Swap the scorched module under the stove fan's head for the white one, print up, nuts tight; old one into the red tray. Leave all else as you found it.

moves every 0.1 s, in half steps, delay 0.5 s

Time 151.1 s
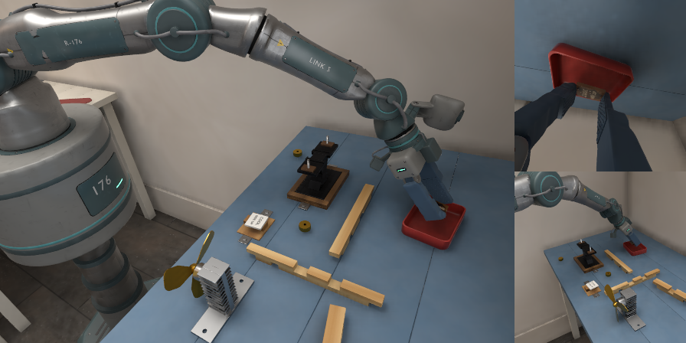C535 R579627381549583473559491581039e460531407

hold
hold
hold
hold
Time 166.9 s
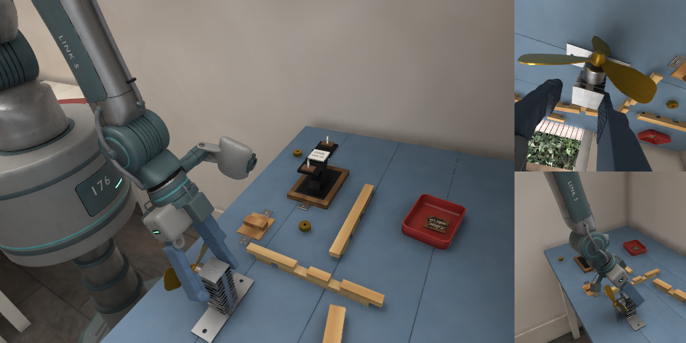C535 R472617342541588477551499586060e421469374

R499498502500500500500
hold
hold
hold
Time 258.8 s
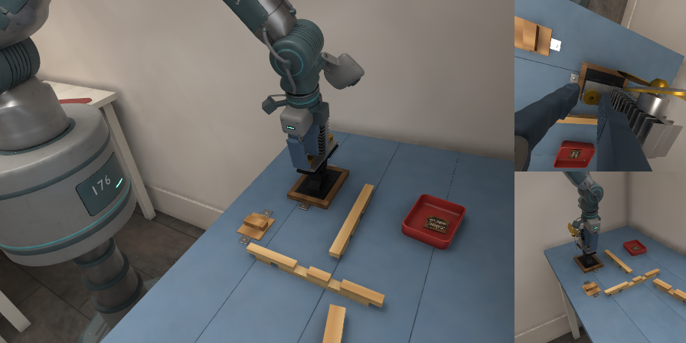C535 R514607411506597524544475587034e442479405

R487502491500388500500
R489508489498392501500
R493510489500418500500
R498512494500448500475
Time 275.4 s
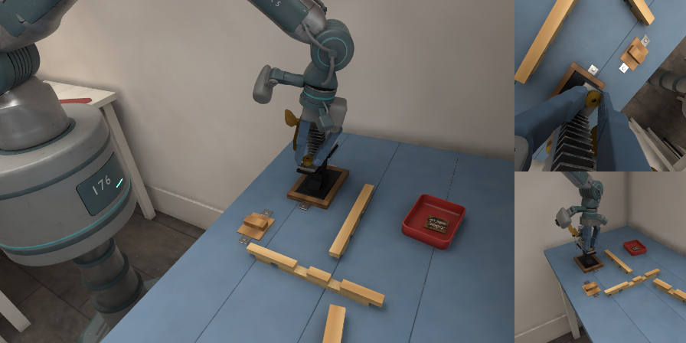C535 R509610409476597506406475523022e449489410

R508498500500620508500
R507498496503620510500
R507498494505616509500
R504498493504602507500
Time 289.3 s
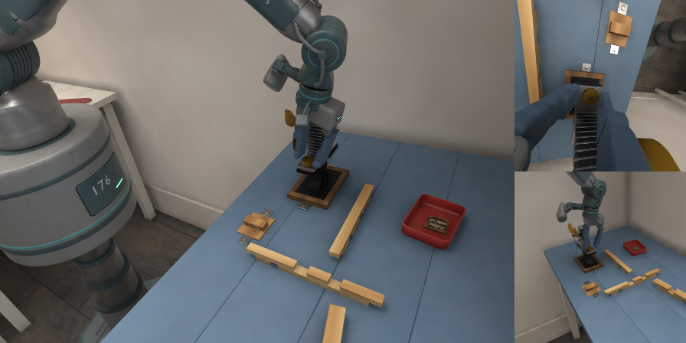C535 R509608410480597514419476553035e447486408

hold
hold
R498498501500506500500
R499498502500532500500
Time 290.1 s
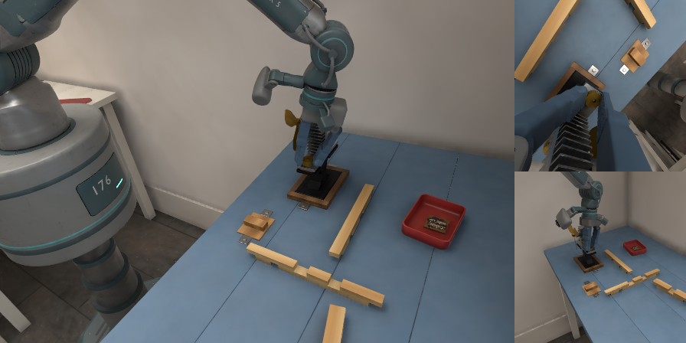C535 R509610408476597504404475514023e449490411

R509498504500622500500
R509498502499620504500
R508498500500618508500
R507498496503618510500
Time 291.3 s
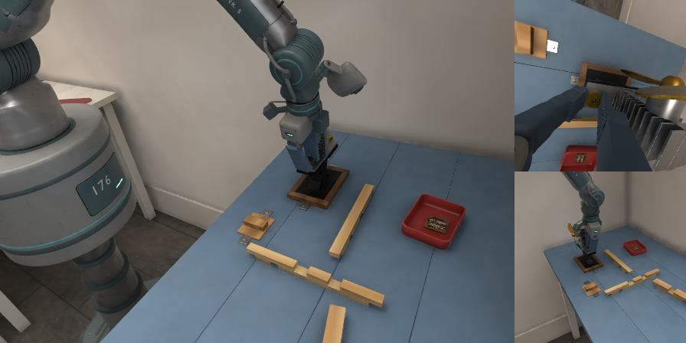C535 R515611410511597523564475573022e442479404

R496490501500484500500
R497484505498464501500
R494482508498430499500
R488486509497404497500
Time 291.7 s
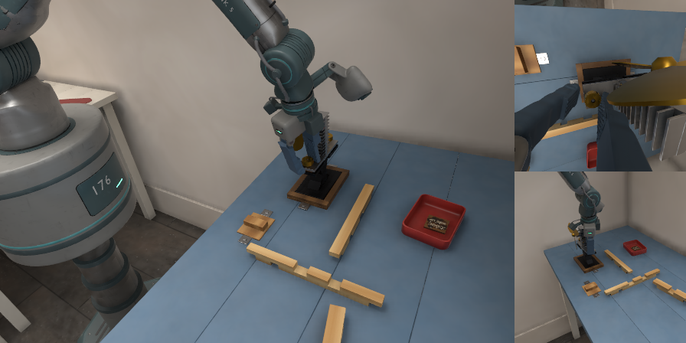C535 R515610410516597521578475557035e441478405

R485492506498392492500
R485496504500388492500
R484498502500388494500
R483498498501388496500
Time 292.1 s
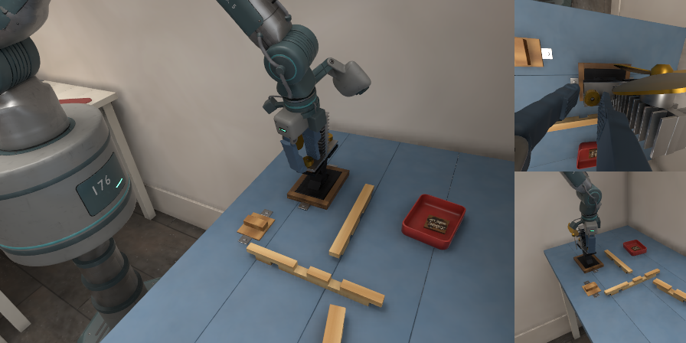C535 R515609410512597522567476570035e441478405

R482498496501388498500
R483498492500388500500
R487502491500388500500
R489508489500392500500
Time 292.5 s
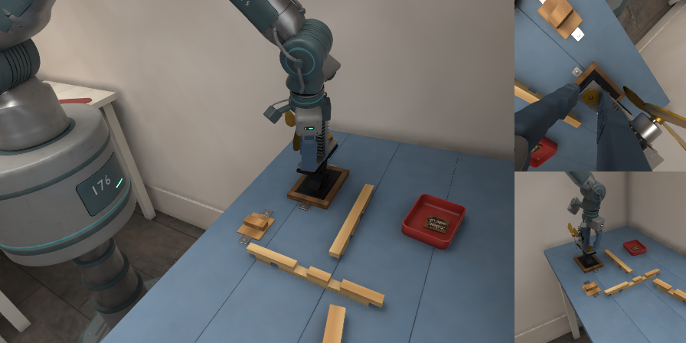C535 R512607411497597524495475597035e443481405

R493512489500418500500
R498512494498448501475
R501506496498476501500
hold
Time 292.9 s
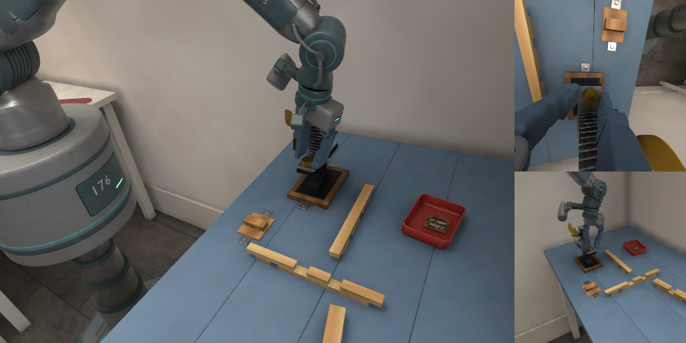C535 R509608410482597516425476561035e446485407

hold
hold
hold
R496498499500506500500
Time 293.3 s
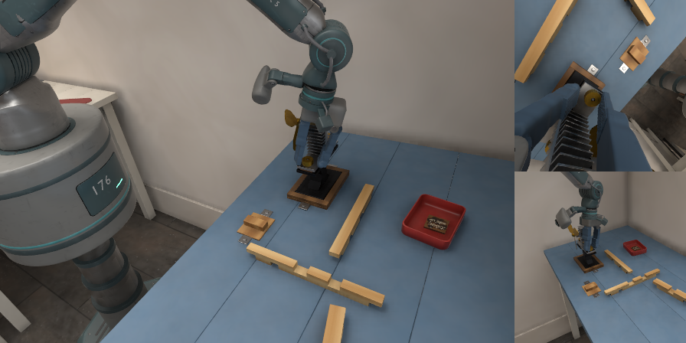C535 R509610408476597504404476515034e449489410

R499498502500532500500
R499498504500562500500
R502498508500588500500
R504498507500606500500
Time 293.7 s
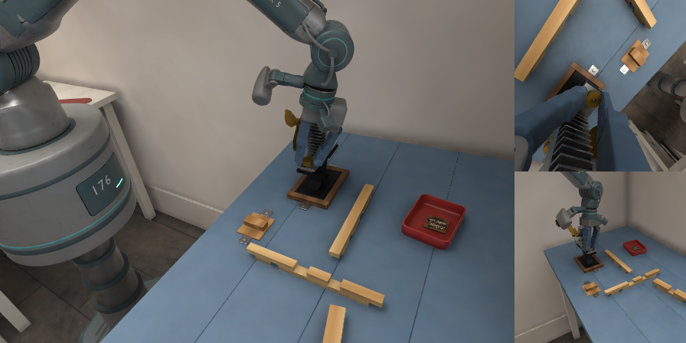C535 R509610408476597504404475514022e449490411

R506498507500614500500
R507498504500614500500
R507498502501614504500
R508498500500614506500
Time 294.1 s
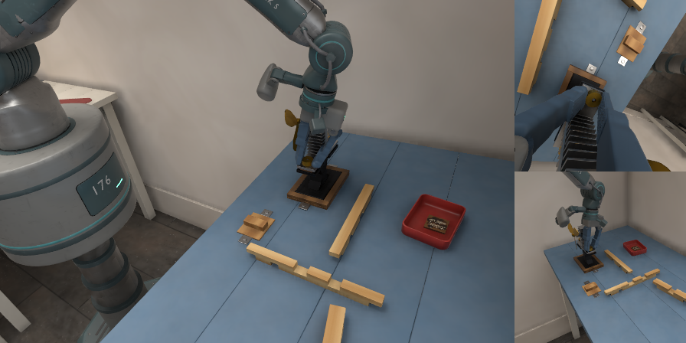C535 R509610409478597511413476542022e449489409

R508498498501614510500
R507498496503610510500
R505496495504598507500
R503496495503580503500
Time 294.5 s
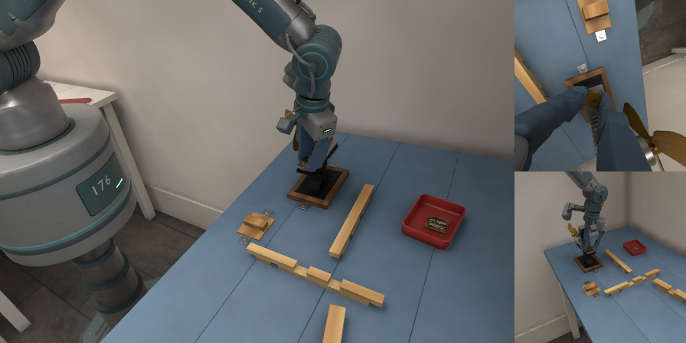C535 R512610411493597523471476593022e446485405

R499496496501550502500
hold
hold
hold
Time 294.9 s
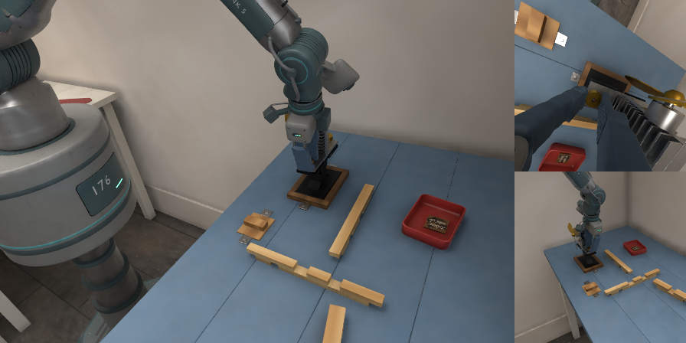C535 R514611410507597524548475584022e443481404

R496498499502522499500
R497498497502538499500
R497498497500532500500
hold
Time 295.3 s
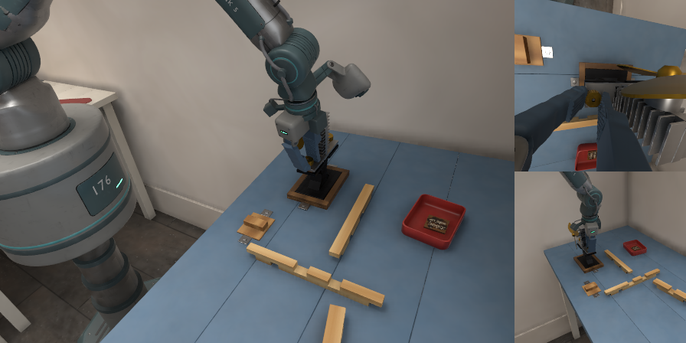C535 R515610410513597522569476568023e442479405

hold
hold
R496500499501502502511
hold
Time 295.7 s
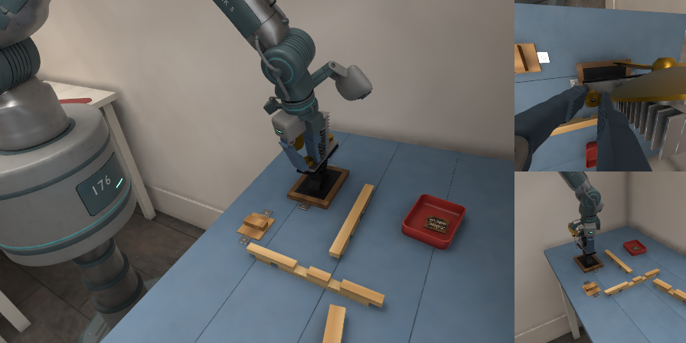C535 R515610409516597520579475556024e441478405

hold
hold
hold
hold
R496484499
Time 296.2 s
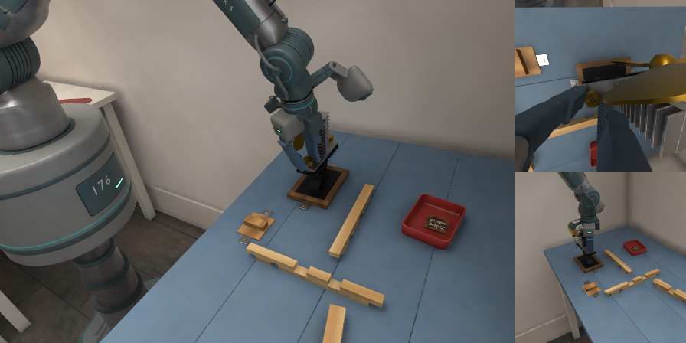C535 R515610409516597519581476554025e441478405

R498468499
R497446497
R494432493500500500520
R490418486502500499500
R488412480
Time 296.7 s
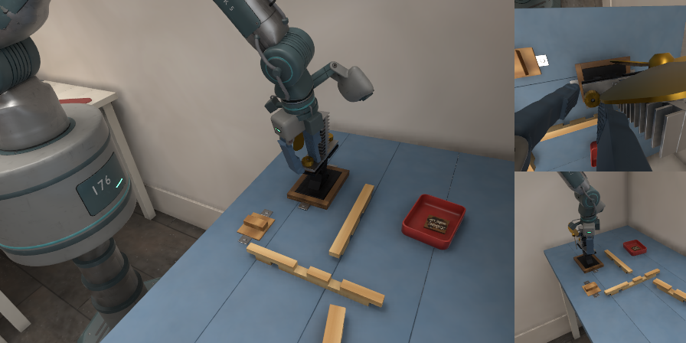C535 R515610409516597519581476553035e441478405

R486412479
R487420481
R490440486
R495460489
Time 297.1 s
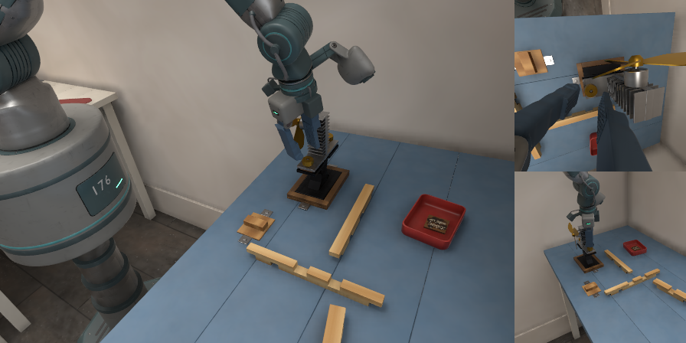C535 R515599408516597519581476553035e437472406

R497480495
R498490499
hold
hold
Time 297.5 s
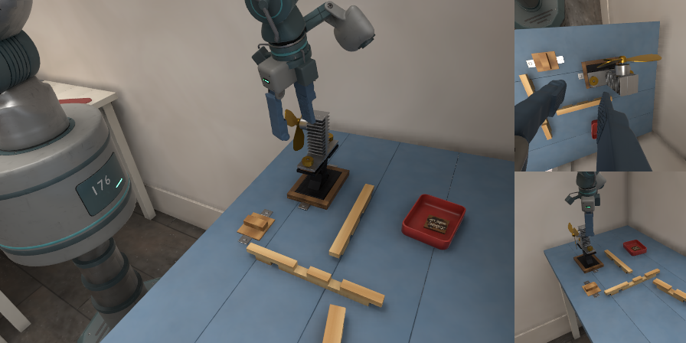C535 R512581404516597520581475553055e428463405

hold
hold
hold
hold
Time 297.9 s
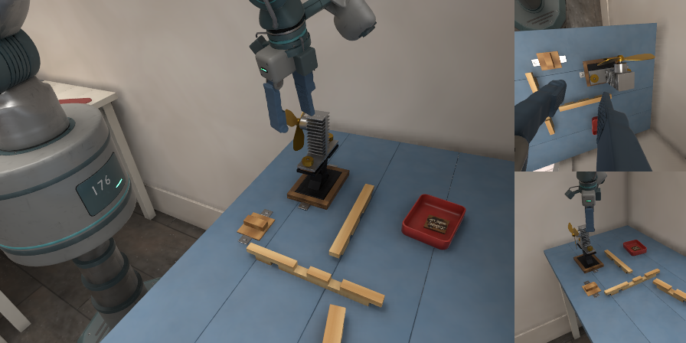C535 R512578403516597520581476553055e425460404

hold
hold
R498498501
hold
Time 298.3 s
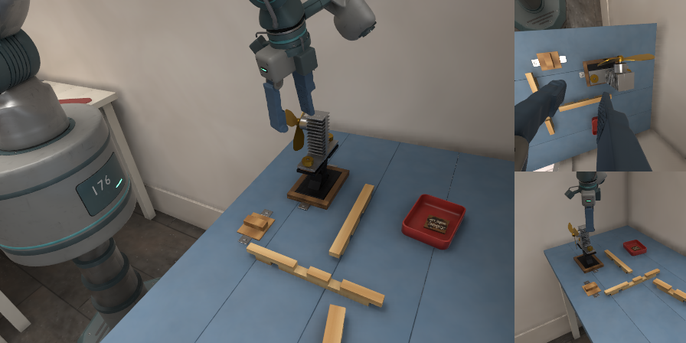C535 R512578403516597520581476553055e425460404

hold
hold
hold
hold
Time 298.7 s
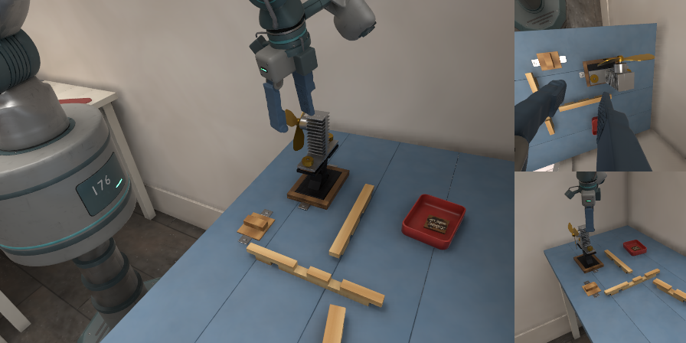C535 R512578403516597520581476553055e425460404

done
